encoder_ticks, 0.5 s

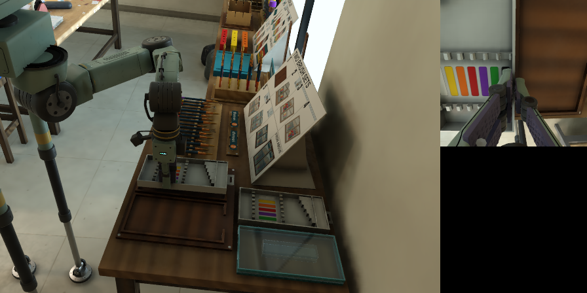R joints -56 92 77 138 -100 -94 -82, 543 -80 865, 3 -5 -100, 0 -100 5, 2. Torso joints 618. Base. Camera 661 -757 1517, 1 79 -61, 99 6 10
1405,3093,2921,3613,911,974,1116,2,618,0,0,2048

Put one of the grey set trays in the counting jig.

1375,3078,2934,3627,929,977,1136,0,618,0,0,2048
